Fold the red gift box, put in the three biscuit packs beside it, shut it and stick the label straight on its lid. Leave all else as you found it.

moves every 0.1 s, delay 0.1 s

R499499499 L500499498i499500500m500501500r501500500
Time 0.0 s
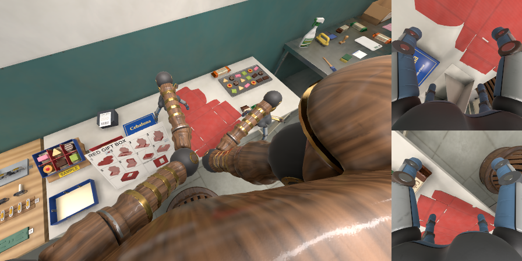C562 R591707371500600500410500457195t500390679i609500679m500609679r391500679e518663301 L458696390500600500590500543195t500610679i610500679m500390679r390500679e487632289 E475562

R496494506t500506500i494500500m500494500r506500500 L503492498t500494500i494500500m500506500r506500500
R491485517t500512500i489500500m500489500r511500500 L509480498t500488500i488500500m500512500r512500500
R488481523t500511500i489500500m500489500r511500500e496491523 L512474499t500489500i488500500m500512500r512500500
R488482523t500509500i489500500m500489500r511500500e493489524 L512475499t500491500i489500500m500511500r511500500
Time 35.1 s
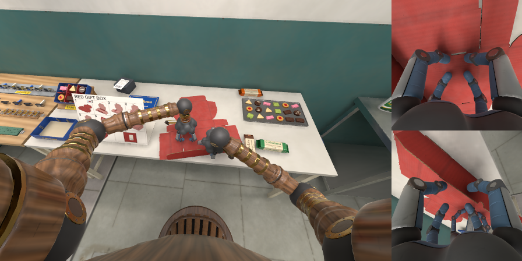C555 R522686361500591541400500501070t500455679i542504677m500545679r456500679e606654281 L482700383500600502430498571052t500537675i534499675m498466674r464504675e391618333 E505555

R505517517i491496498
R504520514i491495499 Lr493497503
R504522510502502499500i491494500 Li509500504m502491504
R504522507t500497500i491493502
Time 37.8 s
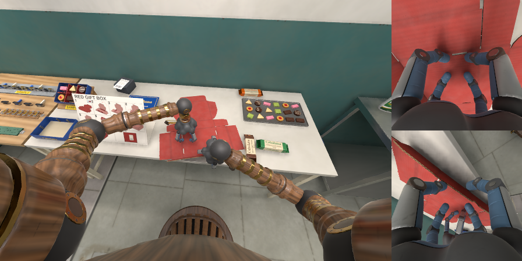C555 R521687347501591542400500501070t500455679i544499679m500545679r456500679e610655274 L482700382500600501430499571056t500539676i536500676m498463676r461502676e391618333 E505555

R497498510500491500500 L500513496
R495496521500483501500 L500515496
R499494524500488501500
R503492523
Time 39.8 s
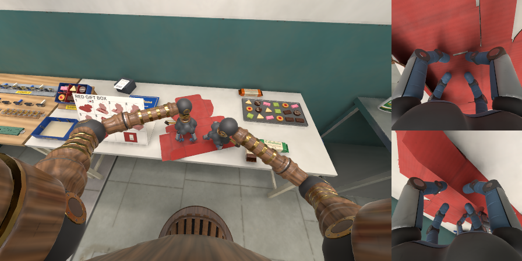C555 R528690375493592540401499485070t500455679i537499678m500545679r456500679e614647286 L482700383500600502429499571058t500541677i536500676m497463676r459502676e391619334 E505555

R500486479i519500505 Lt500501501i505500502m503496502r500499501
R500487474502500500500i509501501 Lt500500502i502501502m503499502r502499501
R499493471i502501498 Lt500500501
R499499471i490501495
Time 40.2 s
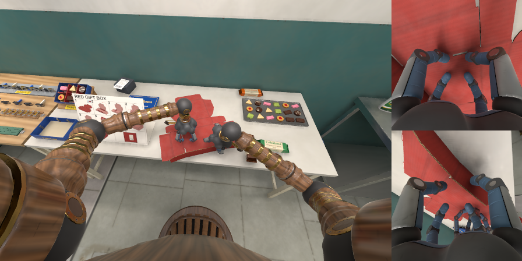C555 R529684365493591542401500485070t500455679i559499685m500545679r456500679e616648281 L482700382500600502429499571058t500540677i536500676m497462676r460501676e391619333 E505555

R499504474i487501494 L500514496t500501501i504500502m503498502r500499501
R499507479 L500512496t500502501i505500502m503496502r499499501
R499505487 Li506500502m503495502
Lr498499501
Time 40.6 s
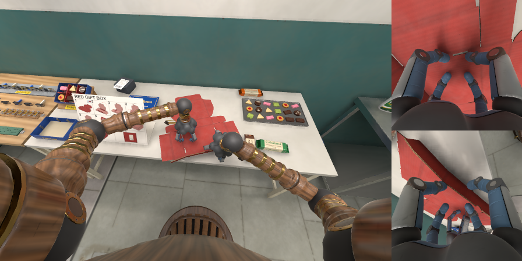C555 R529686355493590542401500485070t500455679i546500679m500545679r456500679e620649274 L482700382500600501429499571058t500541677i536500676m497463676r460502677e391618333 E505555

Ri499500500 Lt500503502m503494503r498499502
Li507500503r497499502
R500499499t500502500i497500500m500496499r502500500
R499489498499503502500t500508500i492500500m500491499r508500500
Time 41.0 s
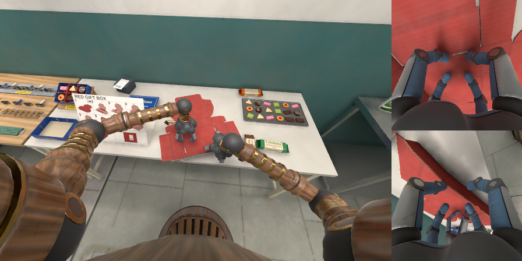C555 R529686354493591542401500485070t500455679i545500679m500545679r456500679e620649273 L482700382500600502429499571058t500541677i537500676m497463676r460501677e391619333 E505555

R499480496498508504500t500511500i488500500m500487500r511500500
R498481493497515506500t500511500i488500500m500488500r511500500e479516493
R496487490496521509500t500512500i488500500m500488500r512500500
R496492489495523510500m500493500
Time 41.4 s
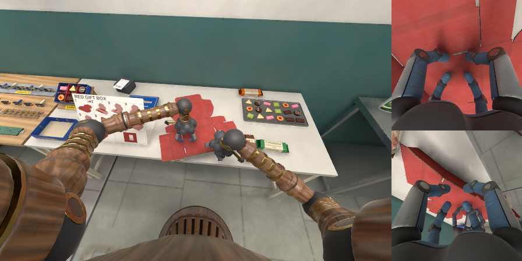C555 R528679352493591540400492502046t500467679i534500679m500532679r466500679e615652272 L482700382500600501429499571059t500541677i537500676m498463676r460502677e391618333 E505555

R497494490495524510500t500506497i490500496m500490496r509500496
R496499492496524510500t500501500i498500500m500498500r502500500
R495506494496522510500t500501500i497500499m500497499r503500499 Lm502494503
R496515500497514506500t500510496i486500493m500486493r514500494
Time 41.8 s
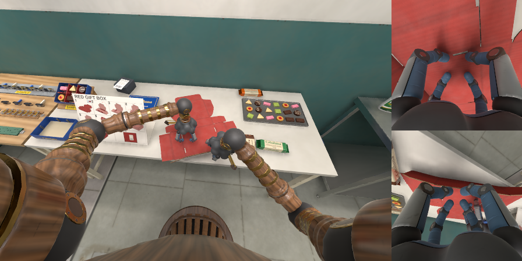C555 R527678348491593536410477538031t500474678i525500678m500525678r474500677e603661264 L482700382500600501429499571059t500541677i537500676m498463676r459502677e391618333 E505555

R497521505499506502500t500500501i499500501m500500501r500500501
R499515504t500501499i498500499m500498499r502500499e498502496
R500505501t500507497i490500495m500490495r510500495
Rt500500501i501500501m500501501r499500501
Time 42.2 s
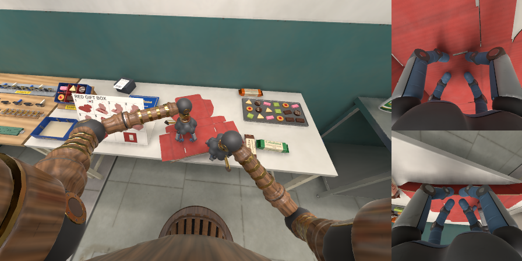C555 R526684349491593535415475546024t500477677i521500676m500520676r479500676e599663260 L482700382500600501430499571059t500541677i537500676m498463676r459502677e391618333 E505555

R500501500t500505498i492500497m500493497r507500497 L500512496
R499508503t500494504i509500506m500510506r491500506
R498515506i507500504r493500504
R498517506
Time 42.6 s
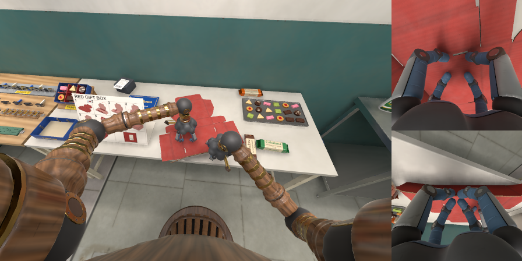C555 R525687350491593535415475546019t500479677i518500676m500518676r481500676e599663260 L482700382500600501430499571059t500541677i537500676m498463676r459502677e391618333 E505555

R499514505
R500508502
hold
hold
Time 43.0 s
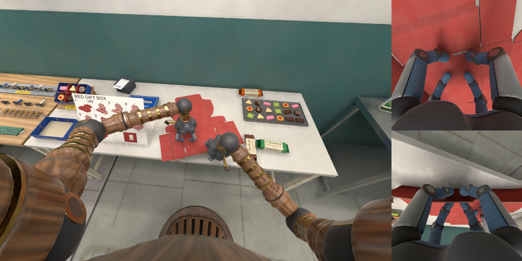C555 R525692352491593535415475546027t500476679i523500679m500524679r476500679e600663259 L482700382500600501430499571059t500541677i537500676m498463676r459502677e391618333 E505555

hold
Rt500506500i495500500m500495500r505500500
hold
Rt500506500i494500500m500494500r505500500
Rt500506500i494500500m500494500r505500500
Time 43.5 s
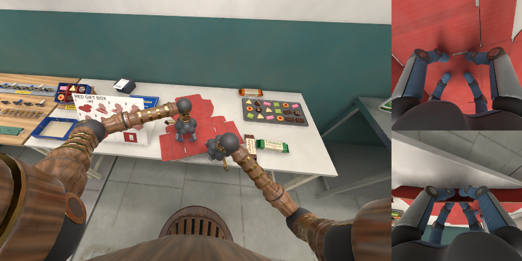C555 R525692352491593535415475546019t500481679i520500679m500520679r480500679e600663259 L482700382500600501430499571059t500541677i537500676m498463676r459502677e391618333 E505555

Rt500506500i494500500m500494500r505500500
Rt500504500i494500500m500494500r506500500
Rt500499499i494500499m500493499r506500499
Ri498500499m500498499r506500500
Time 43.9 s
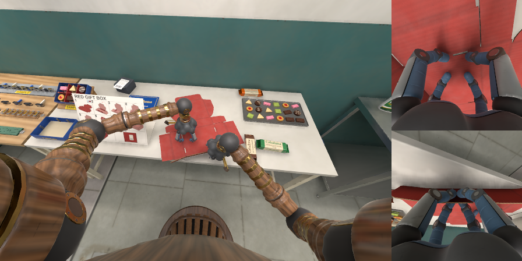C555 R525691352491593535415475546009t500486680i514500680m500515680r485500680e600663259 L482700382500600501430499571059t500541677i537500676m498463676r459502677e391618333 E505555

Rt500506497i493500496m500493496r506500497
R500500500t500513494i484501490m500484490r514500491
Rt500518491i476501485m500476485r521500485
Rt500517490i476501484m500475483r523499484
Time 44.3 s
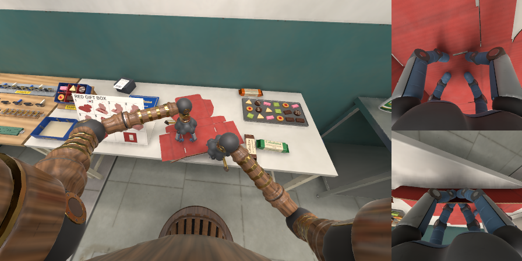C555 R525692352491593535415475546005t500488678i512500679m500513679r488501679e600663259 L482700382500600501430499571059t500541677i537500676m498463676r459502677e391618333 E505555

Rt500516491m501476484r522499485
hold
Ri478501485
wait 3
L500509496
L500504496
L500499496e500497502
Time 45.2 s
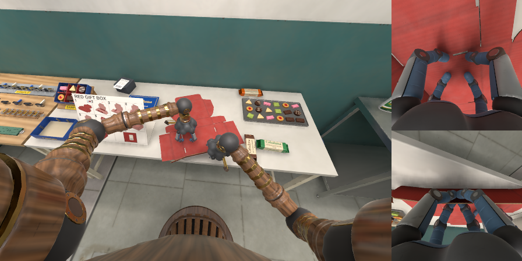C555 R525692352491593535415475546004t500489678i511500678m499512679r488501678e600663259 L482700382500600501430499571059t500541677i538500677m498462677r459502677e391618333 E505555

L500493497
R499499500 L500491500m501496501r498499501
R498500502500501500500 L500494505t500501500i502500500m501497500
R496500506500503500500 L501498511i502500500r498499500
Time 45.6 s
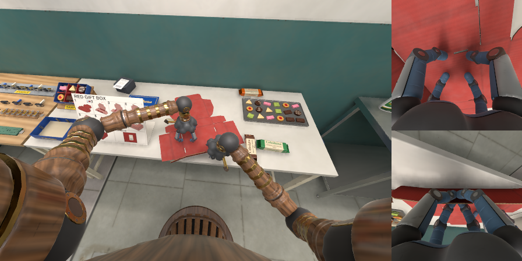C555 R525691352491593535415475546004t500489678i511500678m499512679r488501678e600663259 L482697381500600500430500571067t500544679i543500679m500457679r457500679e390617333 E505555

R494500511500505500500 L501500519m500499500
R492500516501507500500e471508506 L502501527r499500500
R490500519501508500500t500516490i478502486r521499486 L502501532
R489499520501508500500e463508509 L503500533
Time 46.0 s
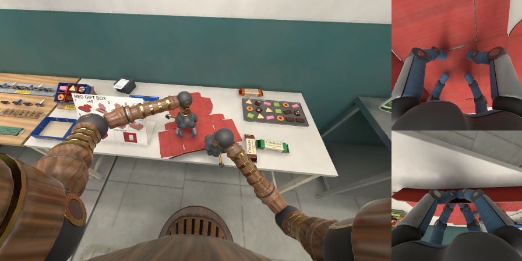C555 R522692358494593535419475554003t500489678i511499678m500512679r488501678e591666261 L483697391500600499430500571069t500544679i545500679m500455679r455500679e394615336 E505555

R489500519501508500500e469505511 L503499531
R490500517501508500500e486498519 L503499529501501500500
R491499516501507500500e498494524 L504499526
R493500515501506500500i478504486r521498486 L504500522
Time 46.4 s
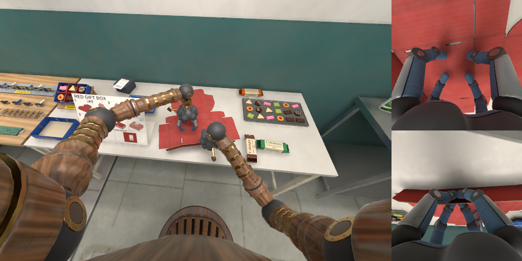C555 R517692366498594535426475563003t500489678i511499678m500512678r488502678e580667267 L484697405500600499431501572069t500544679i545500679m500455679r455500679e402612342 E505555

R495499511501505500500 L503500516
R496499506501503500500 L501501509
R498499502 L500507503
L500511499
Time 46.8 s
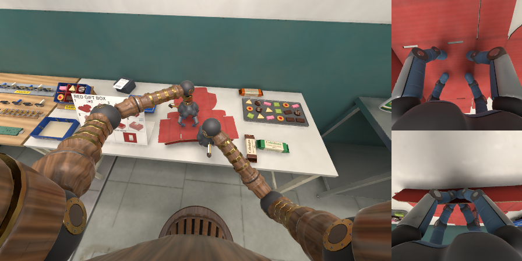C555 R515692370501594535430475567003t500489678i511499678m500512679r488502678e579665274 L485698412500600499431500572069t500544679i545500679m500455679r455500679e407610344 E505555

L501511498
L500513498
L500514498
Lt500501501
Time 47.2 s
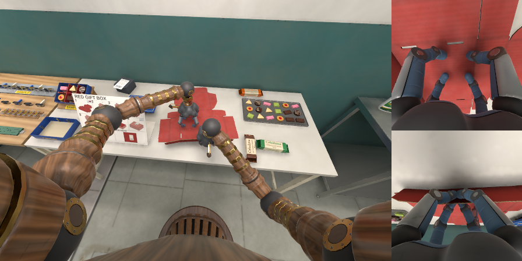C555 R515692371500593536430475567003t500489678i511500678m500512679r488502678e579665275 L485700413500600500431500572069t500544678i545500678m500455678r455500678e408611345 E505555

Rt499516490i478505486m500477485r521497486 Lr500500501
Lm499500501
Li499499501
Lr499500502
R501498500 Li499499502m499500502
R502498500
L500514498m498500502
Lt500502501
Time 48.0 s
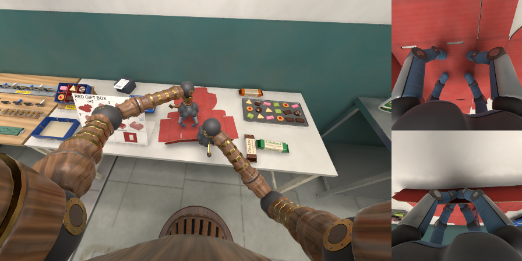C555 R515692372500593536430475567003t500490678i511500678m500512679r488502678e580665275 L485699413500600500431500572069t500544679i545500679m501455679r456500679e408611345 E505555

Rt499516490i478506486
hold
L500509498m498500501
Rt499516489r520496487 L500501498e500498501
R501498499500502500500 L500497498t500502501e499496502
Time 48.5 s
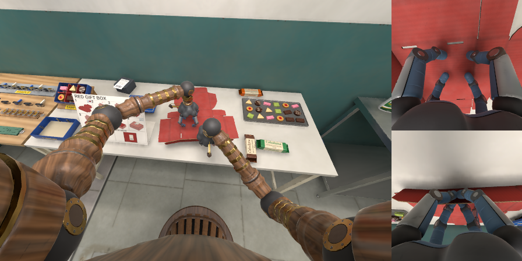C555 R515692372500593536430475567003t500490678i511500678m500512679r488502678e580665275 L485699413500600499431501572069t500545679i545500679m500456679r455500679e408611345 E505555

R500498498500503500500 L500495498
R499498497501504500500 L500494498t500499500
R499499497501506500500 L500496499501501500500t500499499i500501499m501500499r500500499
R499500497500505500500 L501500499
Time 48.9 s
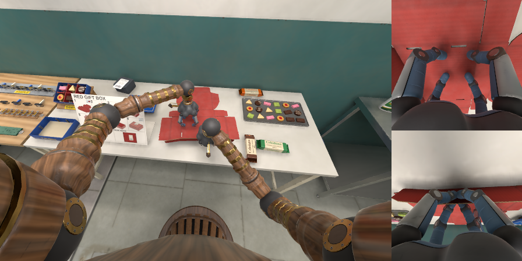C555 R515691370502593536433474570003t500490678i511500678m500512679r488502678e579665274 L485697412500600500431500572071t500546680i544499680m499455680r455500680e407609344 E505555

R500500499500504500500t499516490i479507486m500478486r519496487 L501502499
L501505499
Rt499516489m500477485 L500509499
Rt499516490r521496487 L500511499
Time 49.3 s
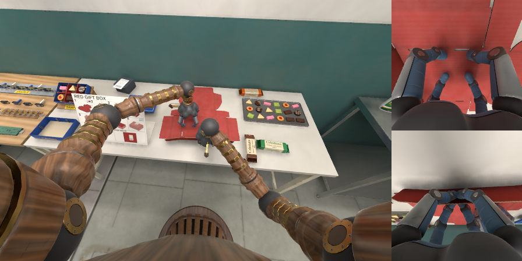C555 R515691371503593536437474573002t500490678i511500678m499512679r488502678e578665274 L485699412500600500431500573070t500545679i544500679m500456679r455500679e407610344 E505555

R500499498500501500500 L499514499
R500498499 L499515499
Rt499516489i479508486 Li500500501
Rt499516489 Lm500500501
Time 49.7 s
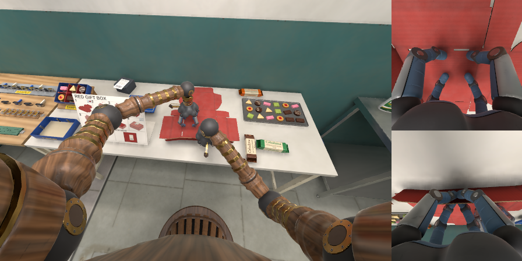C555 R515692371504593536437474573002t500490678i511500678m499512679r488502678e577665276 L485699413500600500431500573070t500545678i545500678m500455678r455500678e408610346 E505555

Rt499516490 Lt500500501
Rt499514491i481504488m500479487r518497488 Lr500501501
Rt499507496i491503495m500490495r509498495 L500515498
Rt500499500i500501500m500501500r499500500
Ri501500500 Lm500501502
R501498499t500499499i502500499m500501499r499500499 Li500500502
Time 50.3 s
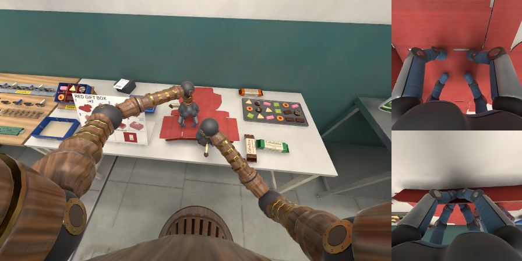C555 R515692372504593536437474573005t500489678i512500679m499513679r487502679e578665276 L485699413500600500431500573070t500544679i545500678m500455678r455499678e408610346 E505555

Rt500499499i502501499m500501499r498499499 Lr500502502
Rt500497499i503501499m500503499r497499499
Rt500490500i511501500m501510499r490498500 Lm499501501r499502501
Rt500484501i516500500m501515500r484498500
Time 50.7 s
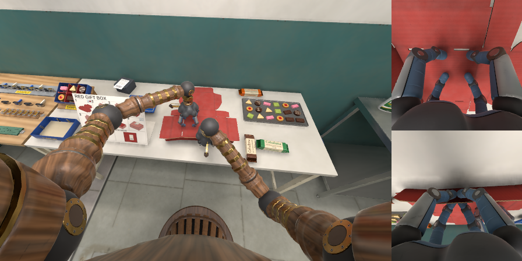C555 R515691372504593536437474573009t500487677i515500678m499515679r484502678e578665276 L485699414500600500431500573069t500545679i545500679m501455679r456500679e408610346 E505555

Rt500481502i518500501m501518501r482499501 Lm499500501
Rt500481501i519500501m500518501r482499501
Rt500483501i517500501m500517501r484500501 L499515498500500500500
Rt500489500 Lr498501501
